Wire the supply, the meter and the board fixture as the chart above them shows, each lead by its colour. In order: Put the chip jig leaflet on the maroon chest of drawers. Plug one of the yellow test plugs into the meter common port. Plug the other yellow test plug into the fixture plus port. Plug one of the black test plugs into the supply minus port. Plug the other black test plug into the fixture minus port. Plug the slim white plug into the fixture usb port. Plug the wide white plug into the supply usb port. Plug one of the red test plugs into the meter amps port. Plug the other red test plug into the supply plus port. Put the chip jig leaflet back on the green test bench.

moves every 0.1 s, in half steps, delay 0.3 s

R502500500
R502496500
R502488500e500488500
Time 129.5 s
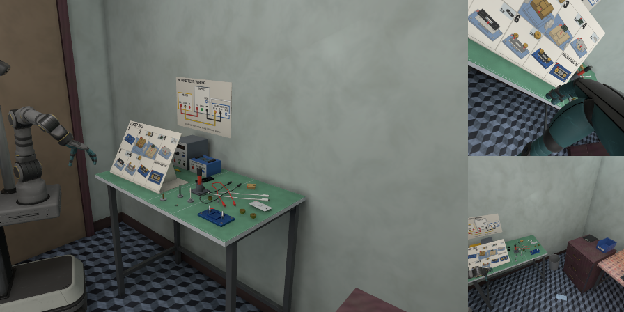C517 R335620603500600500591500541081t513490603i518589604m503590605e253579640

R500476502e500474500
R500462502e498458500
R500450502e500452500
R502438500e502450500
R502440500e502450500
R502444500e502450500
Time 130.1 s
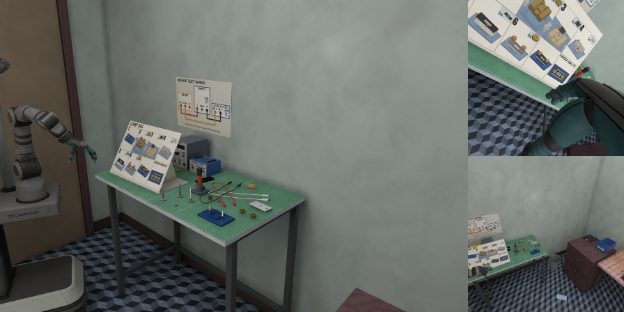C517 R335616604500600500591500542081t513490603i518589604m503590605e253573640

R502448500e500450500
R502448500e500450500
R502450500e500450500
R500450500e500450500
R500452500e500450500
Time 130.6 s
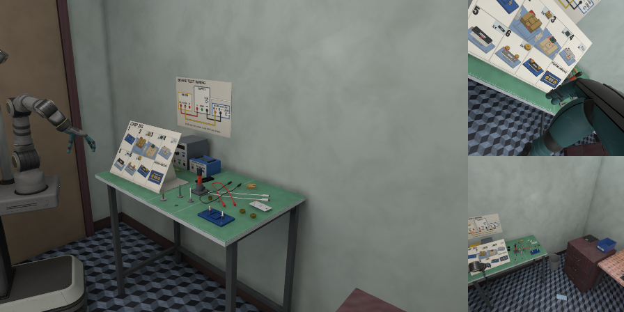C517 R335603603500600500591500541081t513490603i518589604m503590605e253562640

R500450500e500450500
R502450502e500450500
R502448502e500450500
R502450502e500450500
R502450500e500450500
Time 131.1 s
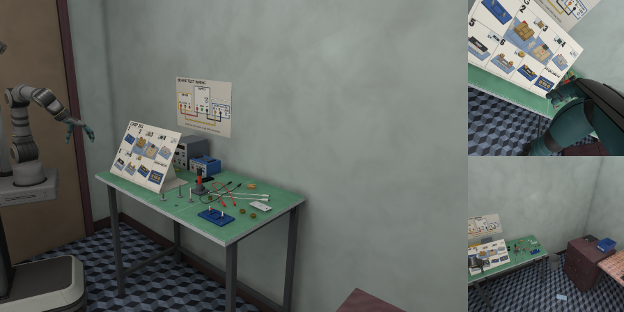C517 R335592603500600500591500541081t513490603i518589604m503590605e253551640

R502452500e500450500
R502452500e500450500
R502452500e500450500
R500456500e500450500
R500466500e498454500
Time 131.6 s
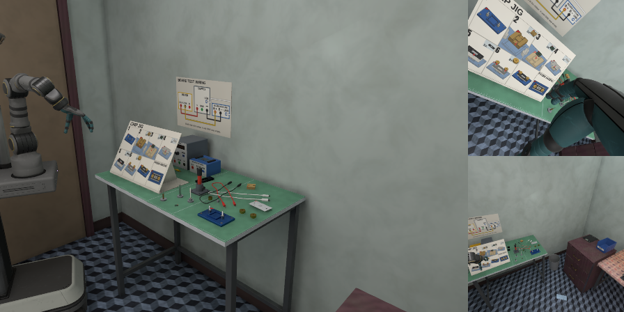C517 R335581604500600500591500541081t513490603i518589604m503590605e253541640

Re498470500
R502492502
hold
hold
hold
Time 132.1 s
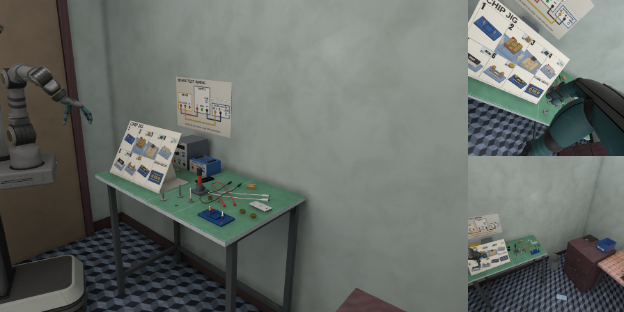C517 R335574603500600500591500541081t513490603i518589604m503590605e253532640

hold
B501498501
B503492504
B507485507
B510477510
B513470514
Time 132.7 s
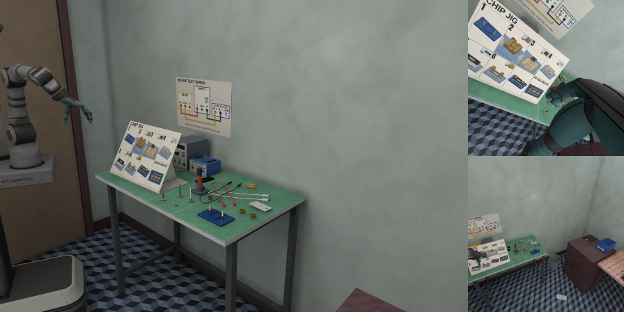C517 R336574604500600500591500542081t513490603i518589604m503590605e254532639

B516463517
B519456520
B522451523
B525446525
B527441527
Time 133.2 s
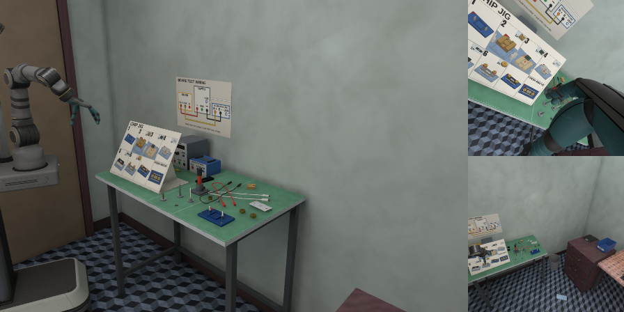C517 R349574598500600500589500546081t513490603i518589604m503590605e267532628

B528437529
B530435530
R502500500 B531433531
B532431532
B532430533
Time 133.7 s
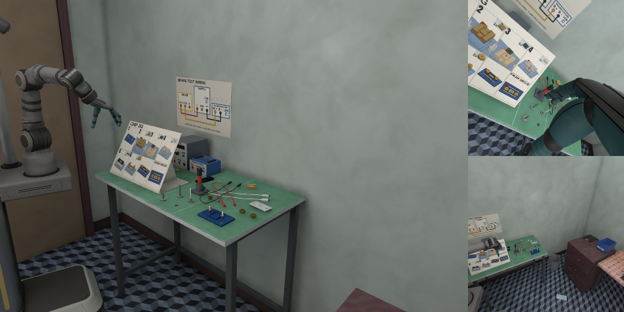C517 R377574588500600500584500554081t513490603i518589604m503590605e293532610

B531431532
B531432531
B530434531
B529437530
B527441528
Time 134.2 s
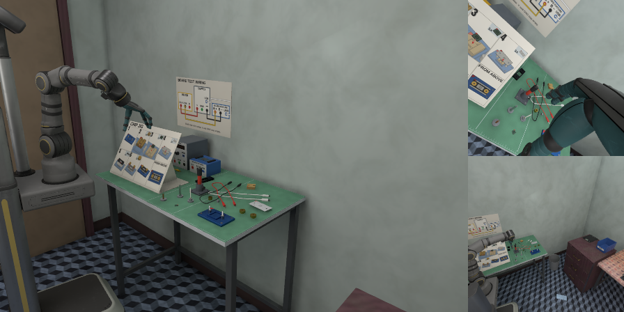C517 R412574580500600500578500563081t513490603i518589604m503590605e326532593

B525445525
B522450523
B520456520
B517462518
B514468515
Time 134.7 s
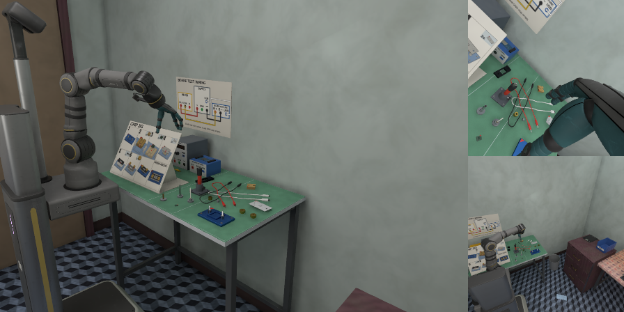C517 R443574576500600500571500571081t513490603i518589604m503590605e355532581

B510476511
B507483507
B504491504
hold
hold
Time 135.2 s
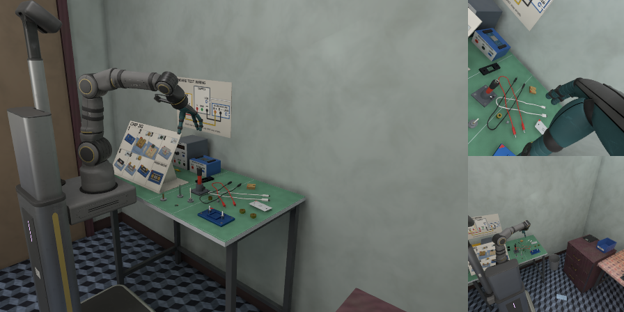C517 R460574576500600500567500574081t513490603i518589604m503590605e370532576

hold
hold
hold
R489502522t500505501i500495501m500494500
R477502546t500511501i500489501m500489500
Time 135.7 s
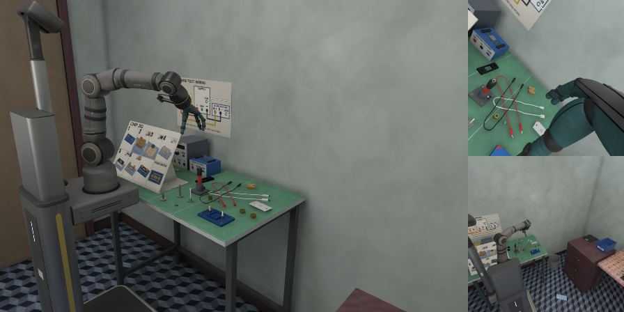C517 R461574576500600500567500575081t513490603i518589604m503590605e371532576

R461504579498500502500t500511501i500488501m500488500
R450504599496502503500t500512500i500489500m500488500
R444506612495502505500t500511500i500489500m500488500
R440508614495502505500t500511500i500489500m500488500
R440508614495502507500t500502500i500497500m500496500
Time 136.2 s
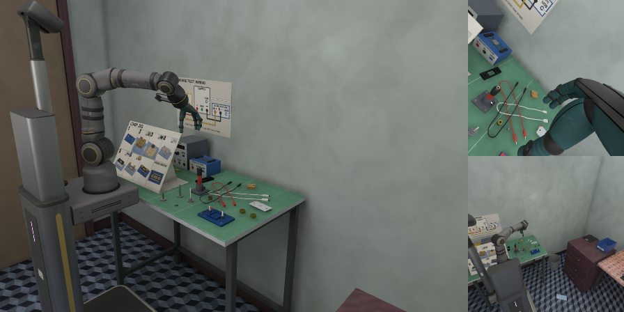C517 R455574587499600499567501574062t513502605i518576606m503577605e363532578

R440508614493504507500t500508499i500496499m500498499
R441506616493504507500t500501500i500497500m500498500
R443506616491504509500t500504500i500495500m500495500e472506514
R442508614491504509500t500503500i500498500m500499500
R442508614491504509500t501515497i500491498m500496499
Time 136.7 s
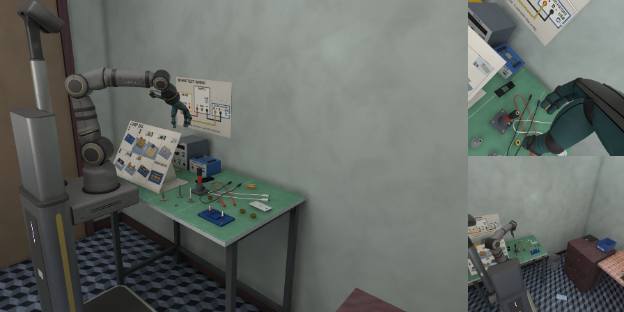C517 R441576611495600494569508572041t513513604i518566605m503567605e351534580

R440508614491504509500t500501500i500499500m500499500
R441506616493504509500t500507499i500495499m500496499
R443506616493504509500t499495501i500504501m500500501
R443506616493504509500
R442508614493504509500
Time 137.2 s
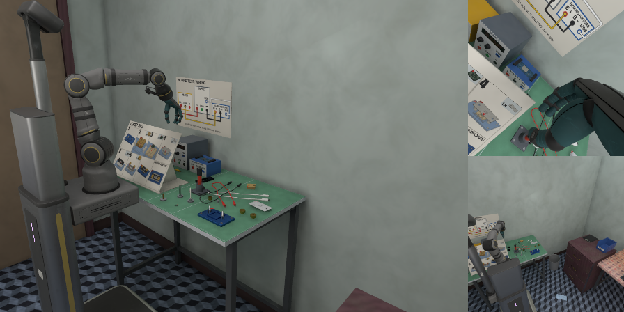C517 R428578636488598487570518569029t513519604i518560605m504562605e350534583

R440508614493504509500i500501500
R440508614495504507500
R442506614497502507500
R445506607499502504500
R448512597
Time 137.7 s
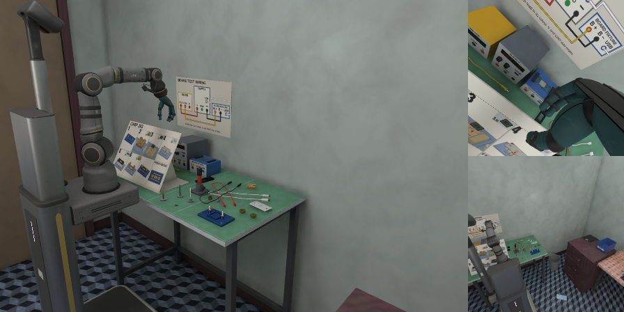C517 R414579661481596481571526566034t512516604i518562605m503563606e364533585

R457524565500502502500e558522538
R468532531e521510517
R485526506e502502500
Re497498496
hold
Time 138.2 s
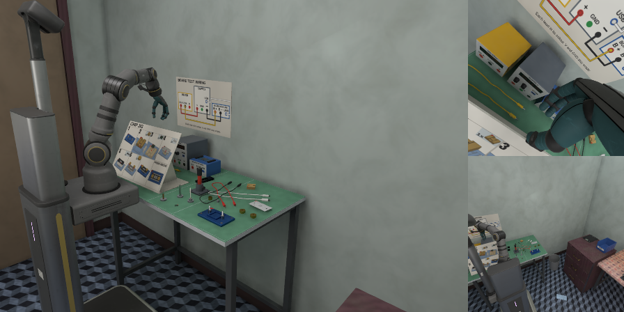C517 R403583679479596480571529565034t512516604i518562605m503563606e384537592

hold
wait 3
R504498497
hold
hold
hold
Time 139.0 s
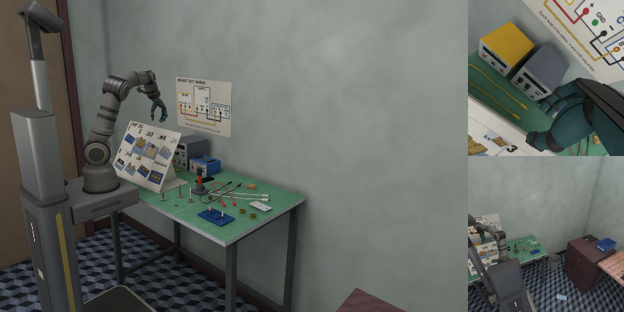C517 R403585679479596481571529565034t512516604i518562605m503563606e384537591

R495520493498500502500
R488542486495500507500
R481562479490500512500
R480566475486500514500
R482560476488500512500
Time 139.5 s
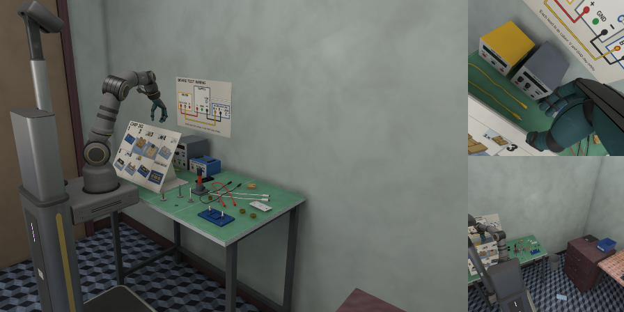C517 R402588678477595480570530564034t512516604i518562605m503563606e383536591

R487546482
R494526489497500505500
hold
hold
hold
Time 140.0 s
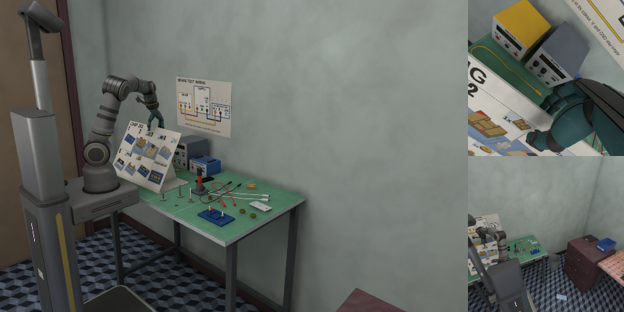C517 R398599673471592473568540562034t512516604i518562605m503563606e384536590

Rt500503500i500498500m500497500
Rt500505500i500495500m500494500
hold
Rt500504500i500495500m500494500
Rt500504500i500495500m500494500
Ri500495500m500494500
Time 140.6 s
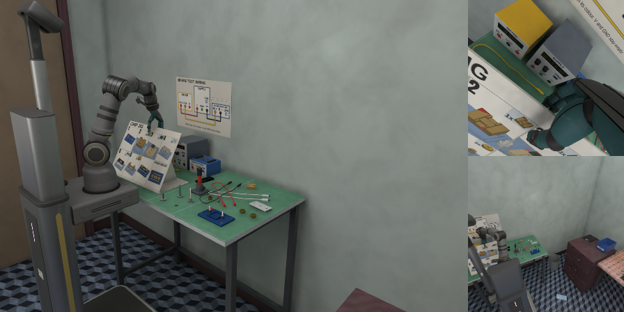C517 R398599673470591473567541562026t512520604i518559605m504558606e384536590

Rt500504500i500495500m500494499
Rt500504500i500495500m500494499
Rt500504500i500495500m500495500
Rt500504500i500495500m500495500
Rt500504500i500495500m500495500
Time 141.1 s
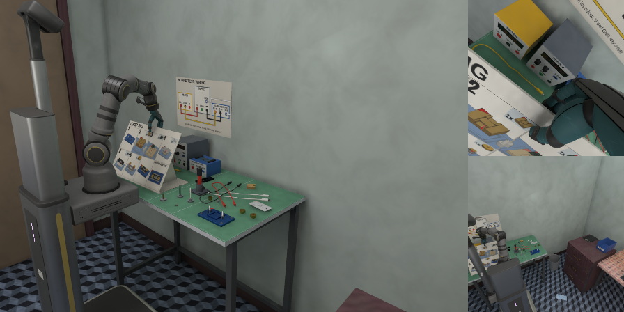C517 R398599673470591473567541562012t513525604i518551605m504549605e384536590

Rt500504500i500494500m500495500
Rt500501500m500499500
Rt501508497i500495497m500498498
Rt502517493i499491494m500495496
Rt503523490i499489493m500493496
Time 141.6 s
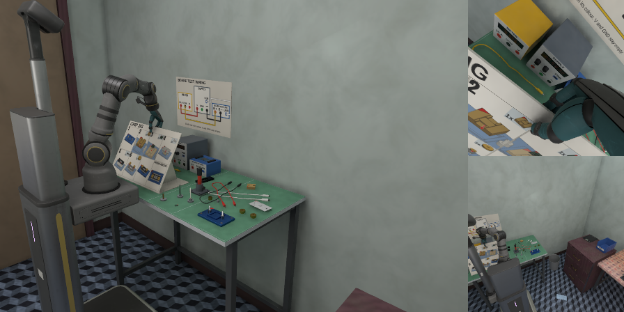C517 R398599673470591473567541562002t513529605i518544606m503544606e384536590

Rt503521491
Ri499489495m501492496
hold
hold
hold
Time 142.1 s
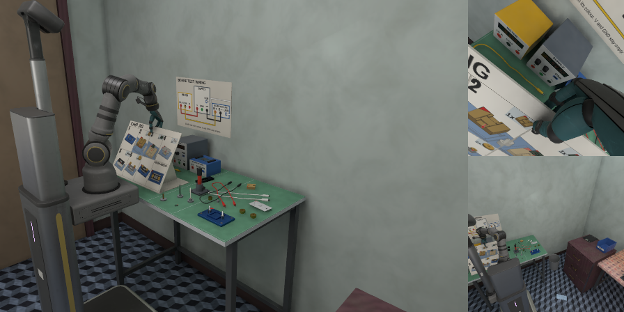C517 R398599673470591472567541562000t513532604i520542604m502544605e384536590

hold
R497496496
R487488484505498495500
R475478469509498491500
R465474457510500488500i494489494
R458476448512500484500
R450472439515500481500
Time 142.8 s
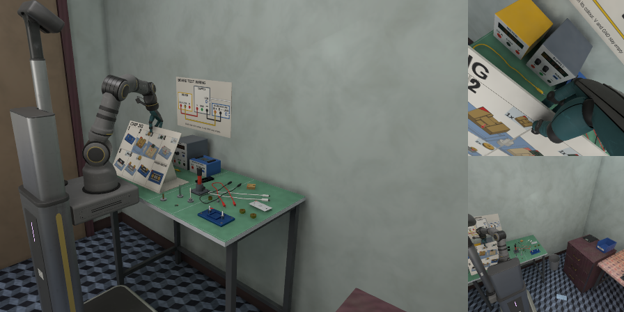C517 R397598672471592474568539563000t513532604i522541604m503543605e378534588

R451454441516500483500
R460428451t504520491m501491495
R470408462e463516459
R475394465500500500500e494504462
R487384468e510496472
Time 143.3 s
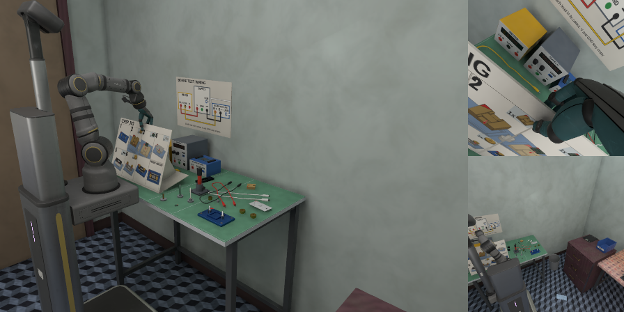C517 R387591660483597484571523566000t512532604i519541604m503544605e339538579

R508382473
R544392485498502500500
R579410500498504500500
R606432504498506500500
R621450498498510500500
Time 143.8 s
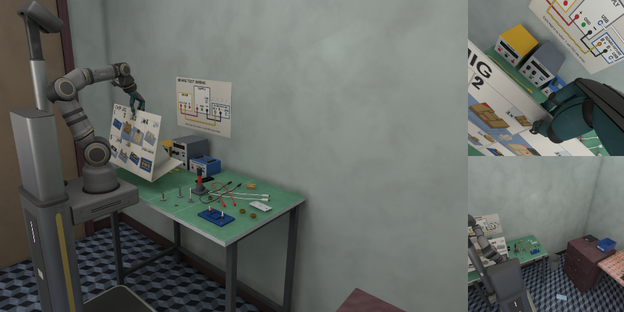C517 R384569654484598486571522567000t513532604i519541604m502543605e340537575

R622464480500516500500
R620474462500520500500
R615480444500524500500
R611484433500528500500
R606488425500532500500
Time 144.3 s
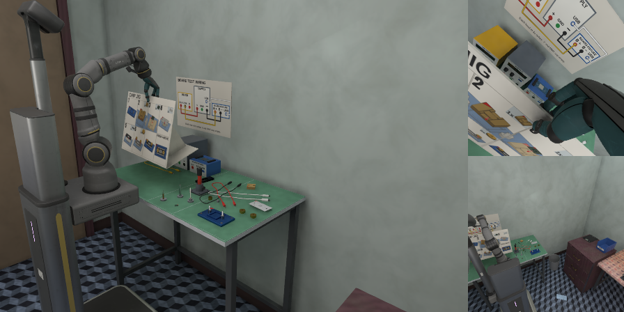C517 R407556652482597486576523561000t513532604i519541604m502543604e356533581

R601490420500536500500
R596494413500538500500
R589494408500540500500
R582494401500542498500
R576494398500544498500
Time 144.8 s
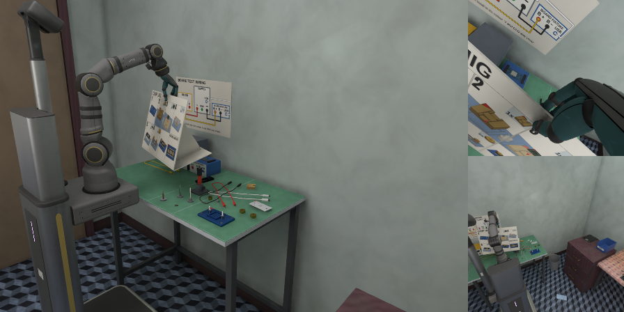C517 R430553637479597491588523542000t513532604i519541604m503543604e363532582

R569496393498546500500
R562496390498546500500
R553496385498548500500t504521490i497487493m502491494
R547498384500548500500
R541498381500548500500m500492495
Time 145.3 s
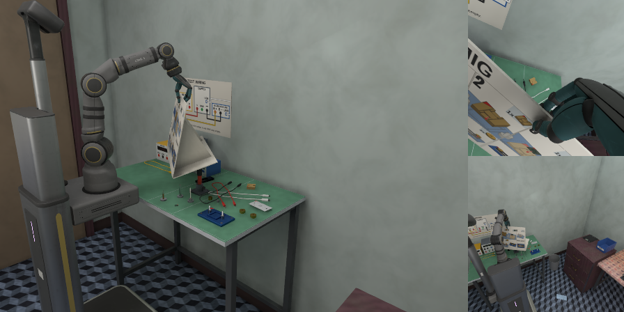C517 R446552615477597498597523512000t513532604i519541604m503543604e368532581

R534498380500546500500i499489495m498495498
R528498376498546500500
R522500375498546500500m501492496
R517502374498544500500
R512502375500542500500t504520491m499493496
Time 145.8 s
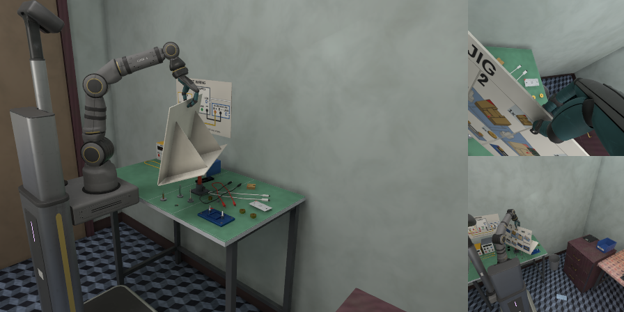C517 R456552590478597506595523478000t513532603i517543604m504543604e371532579

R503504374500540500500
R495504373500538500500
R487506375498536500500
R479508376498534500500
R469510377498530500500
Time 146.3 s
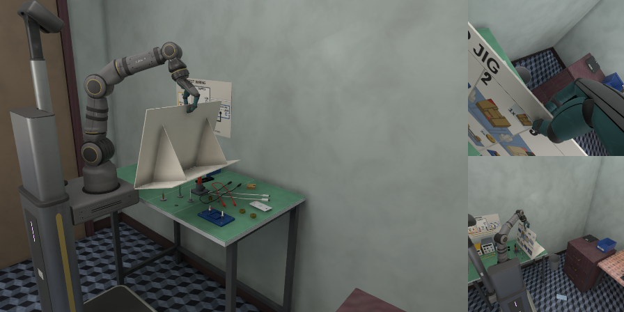C517 R459553562481597513582523448000t513532603i516543604m504542604e374533576

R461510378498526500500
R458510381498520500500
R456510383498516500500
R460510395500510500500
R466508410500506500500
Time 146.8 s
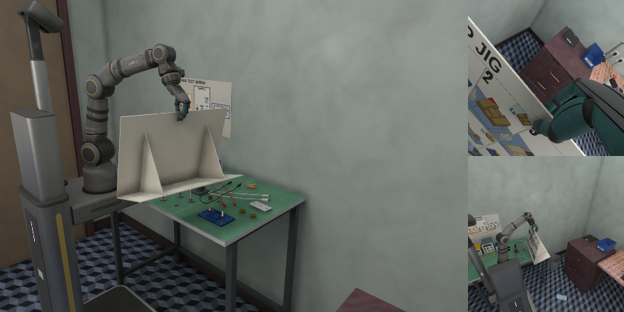C517 R453555535484597517568523431000t513532603i516543604m503542604e374533573

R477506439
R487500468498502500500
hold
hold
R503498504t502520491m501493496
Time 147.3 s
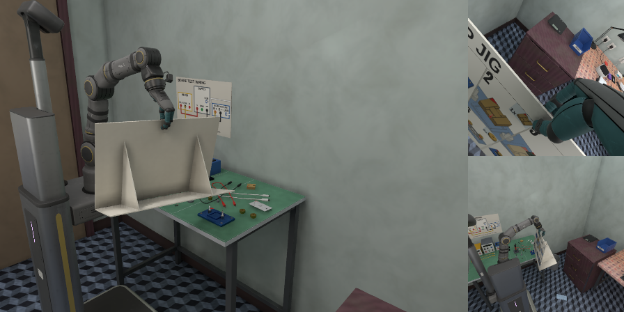C517 R445557515485597518564523426000t513532603i516543605m503542604e376534570

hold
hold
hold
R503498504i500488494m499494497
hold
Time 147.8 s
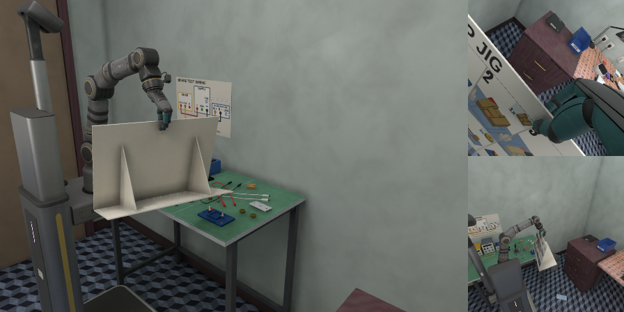C517 R445557515485597518563523426000t513532603i516543604m505542604e376534570

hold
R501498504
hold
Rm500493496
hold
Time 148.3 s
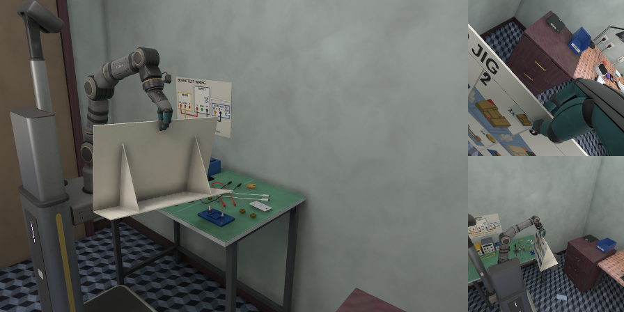C517 R445557515485597518563523426000t513532603i518542604m504542604e376534570

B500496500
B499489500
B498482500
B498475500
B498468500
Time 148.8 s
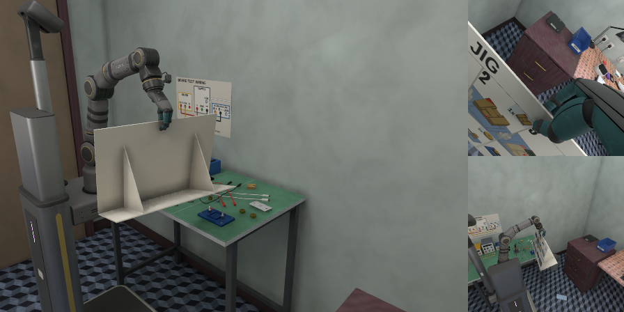C517 R445557515486597517563523426000t513532603i518542604m504542604e377533569

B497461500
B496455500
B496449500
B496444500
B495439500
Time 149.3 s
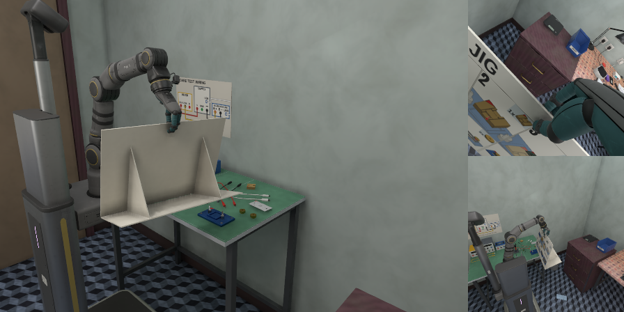C517 R456557503485597517563523426000t513532603i518542604m504542604e389533556

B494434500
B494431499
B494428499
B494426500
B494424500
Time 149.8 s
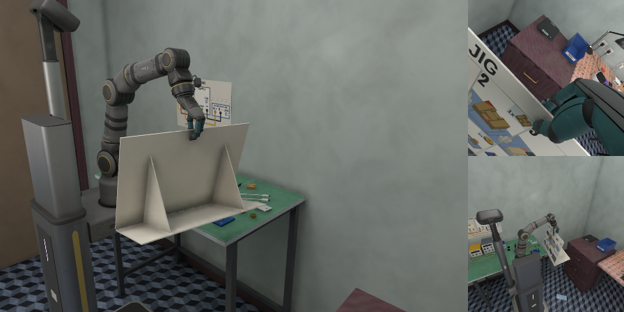C517 R477557481485597517563523426000t513532603i518542604m504542604e411533533

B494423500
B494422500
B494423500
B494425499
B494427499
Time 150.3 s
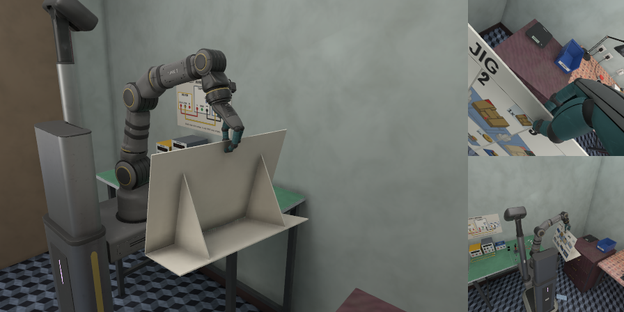C517 R504557453485597518563523426000t513532603i518542604m504542604e438533505

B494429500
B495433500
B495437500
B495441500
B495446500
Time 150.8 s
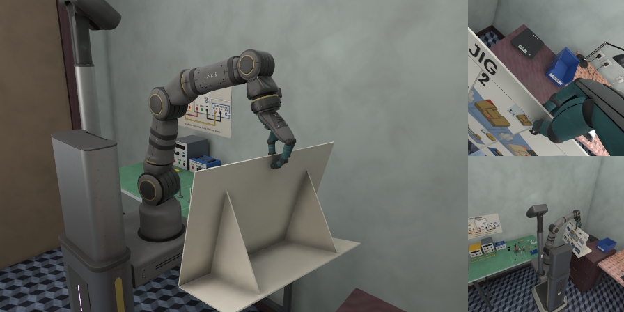C517 R530557425485597518563523426000t513532603i518542604m504542604e463534478

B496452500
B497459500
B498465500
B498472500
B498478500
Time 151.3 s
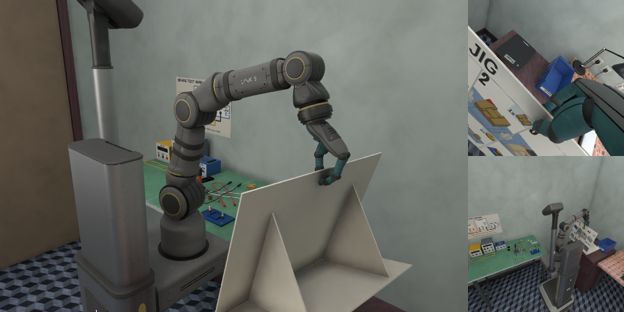C517 R549557405485597518563523426000t513532603i518542604m504542604e481534459

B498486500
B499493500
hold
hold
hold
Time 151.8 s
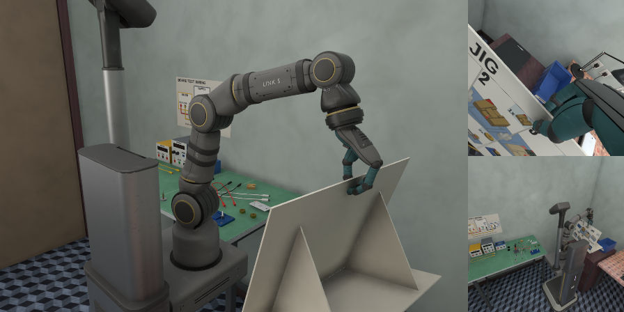C517 R558557396485597518563523426000t513532603i518542604m504542604e488534451

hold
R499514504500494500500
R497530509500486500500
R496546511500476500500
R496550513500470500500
